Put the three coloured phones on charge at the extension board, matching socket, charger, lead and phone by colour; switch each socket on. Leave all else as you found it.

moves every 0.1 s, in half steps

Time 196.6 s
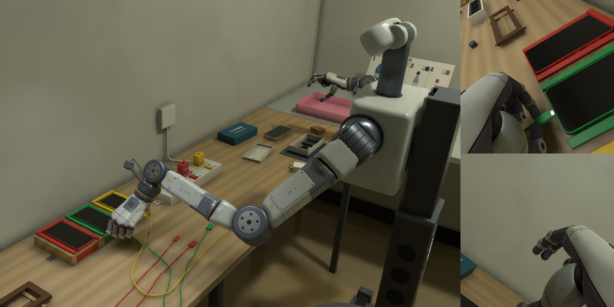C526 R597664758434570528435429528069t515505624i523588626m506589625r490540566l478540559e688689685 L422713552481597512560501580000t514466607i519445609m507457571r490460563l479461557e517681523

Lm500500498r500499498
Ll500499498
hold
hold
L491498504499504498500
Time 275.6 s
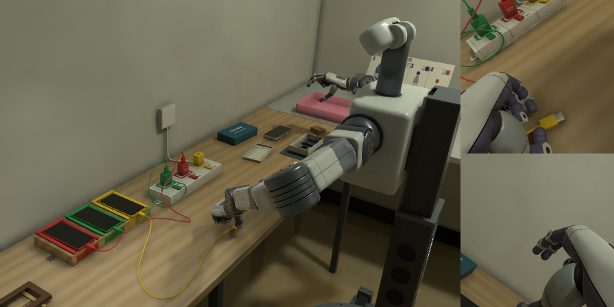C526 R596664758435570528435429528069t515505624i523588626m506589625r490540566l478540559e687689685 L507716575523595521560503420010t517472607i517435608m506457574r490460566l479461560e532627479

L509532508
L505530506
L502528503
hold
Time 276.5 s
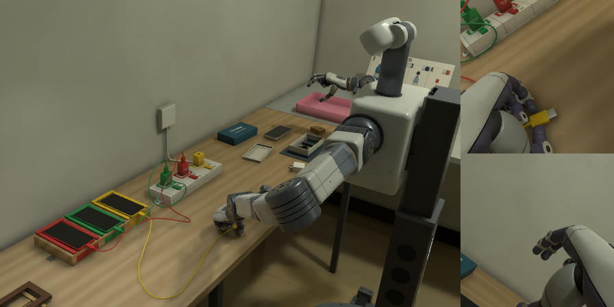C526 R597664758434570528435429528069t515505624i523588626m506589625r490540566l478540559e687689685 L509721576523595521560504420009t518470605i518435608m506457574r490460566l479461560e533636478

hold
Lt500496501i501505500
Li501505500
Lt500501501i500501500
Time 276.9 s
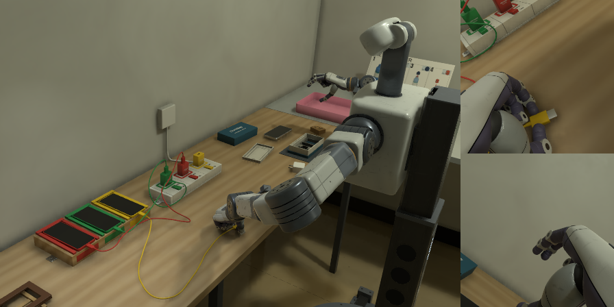C526 R597664758434570528435429528069t515505624i523588626m506589625r490540566l478540559e687689685 L509721576523595521560504420004t518468605i518440608m506457574r490460566l479461560e533636478

Lt500497500i501504498m500500499r500500499l500500499
Lt500492497i501508495m500500497r500500497l501500497
Lt501488496i502512494
Lm500500497r500500497l501499497
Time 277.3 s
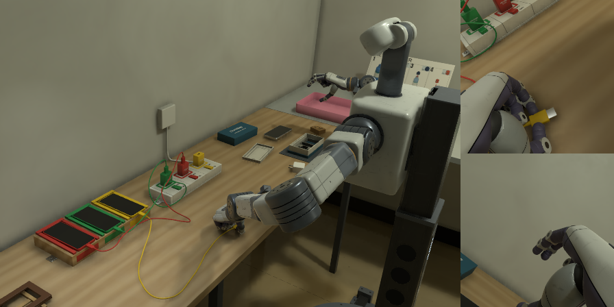C526 R597664758434570528435429528069t515505624i523588626m506589625r490540566l478540559e687689685 L509721576523595521560504420002t518467605i518441607m507457571r490460563l479461557e533636478

Lt500488495i502513494m500500497r500500497
Lm500500497l500500498
Lm500500497r500500497l500500498
hold
L497508500m500500497r500499497l500499498
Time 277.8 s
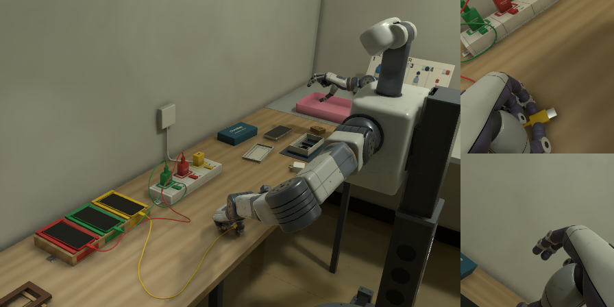C526 R597664758434570528435429528069t515505624i523588626m506589625r490540566l478540559e687689685 L509721576523595521560504420002t518466605i518441607m507457567r490460559l479460554e533635478

L497506500
L497502500
L500498500m500499498r500499499l500499498
L500490500
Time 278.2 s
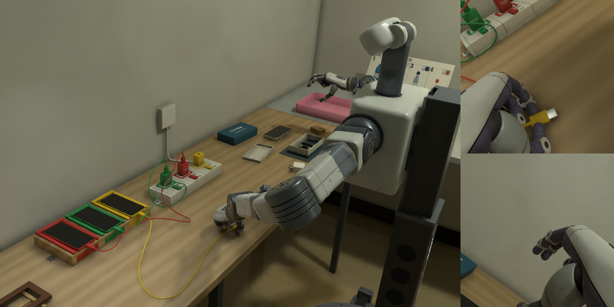C526 R596664758435570528435429528069t515505624i523588626m506589625r490540566l478540559e688689685 L509721576523595521560503420002t518466606i518441607m507456564r490459557l478459552e533635478

L500484500
L500480500t501492495i502509496m500499499r499499499
L500480500t500495497i501505498
L500480500r499499499
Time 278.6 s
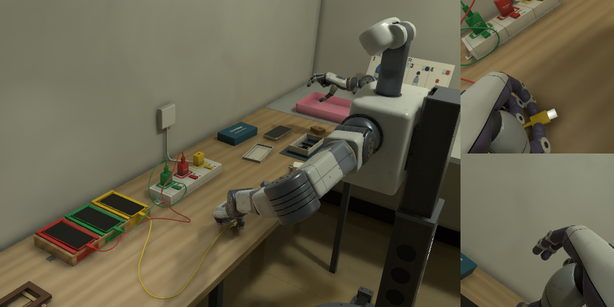C526 R596664758435570528435429528069t515505624i523588626m506589625r490540566l478540559e688689685 L509718576523595521560503420003t518466606i519441608m507455563r490458556l478458551e533631479

L498484501
hold
L500498500
hold
hold
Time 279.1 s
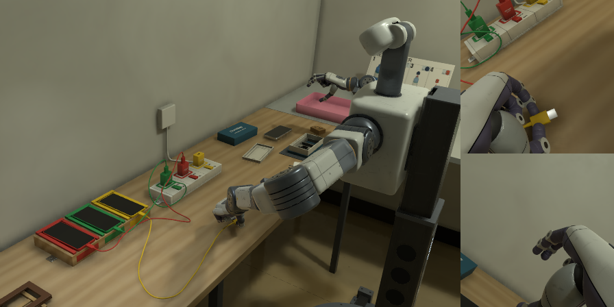C526 R596664758435570528435429528069t515505624i523588626m506589625r490540566l478540559e688689685 L509715576523595521560504420003t518466606i518441608m507455563r489457556l478458551e532628479

L498484507500502503500
L495466516499504508500
L491454534498510517500
L486452551496514528500
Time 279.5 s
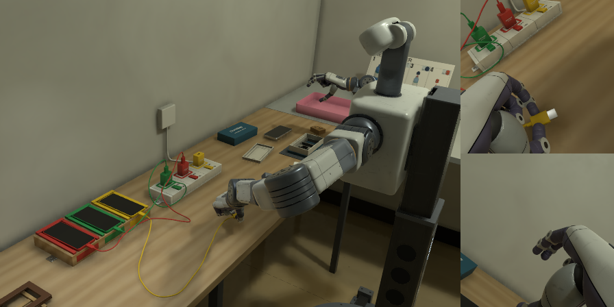C526 R596664758435570528435429528069t515505624i523588626m506589625r490540566l478540559e687689685 L507710579518596520557506418003t518466606i518441608m507455563r489457556l478458551e532628479

L480454563495516534500
L476456571495516539500
L474462575495516539500
L473464580495516539500
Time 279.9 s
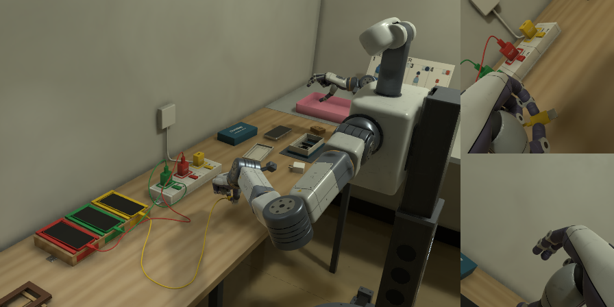C526 R596664758435570528435429528069t515505624i523588626m506589625r490540566l478540559e688689685 L502702592496599516545516412003t518466606i518441608m507455563r489457556l478458551e532653482

L473470580495518539500
L474472582495518539500
L473476580495518539500t501494496
L473476580495516539500t501495496
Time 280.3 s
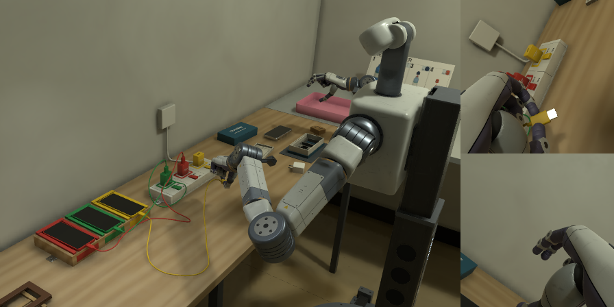C526 R596664758435570528435429528069t515505624i523588626m506589625r490540566l478540559e688689685 L496696608472595514528522407003t518466606i518441608m507455563r489457556l478458551e526672498

L473480580493516538500t501494496
L473482580495518536500
L473484580496518538500
L472484579496518538500
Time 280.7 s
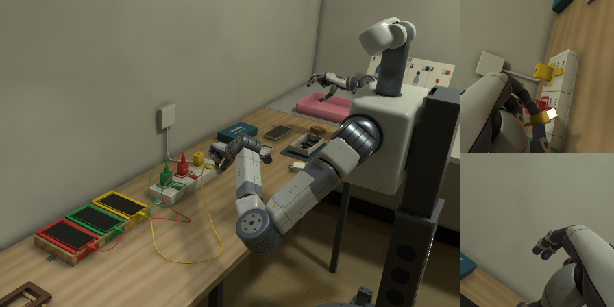C526 R596664758435570528435429528069t515505624i523588626m506589625r490540566l478540559e688689685 L490692624450585515511524404003t518466606i518441608m507455563r489457556l478458551e520680515

L475486579495518539500t501493495i501507497
L473488578495518539500t501491494i501508496
L472492579495518539500t501490494i501509496
L471494577496516538500t501488493i502511495
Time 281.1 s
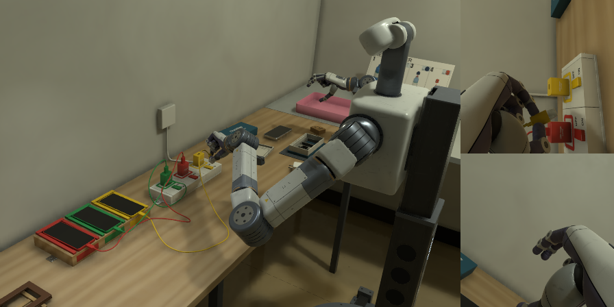C526 R596664758435570528435429528069t515505624i523588626m506589625r490540566l478540559e688689685 L484689640431570519493520402003t518466606i518441608m507455563r489457556l478458551e516682529

L474496575496516538500t502487492i503512494
L474498572496518538500i502512494
L473502570495518539500
L473506568496518538500
